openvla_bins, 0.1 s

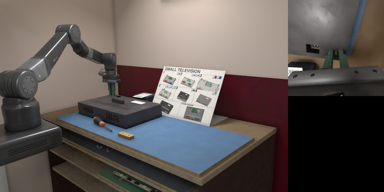R -207 -18 1804, 4 97 22, -85 -8 52, 15. Base. Camera 482, -4 -97 -23

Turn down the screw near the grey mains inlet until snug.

128 128 128 128 128 128 18 128 128 128
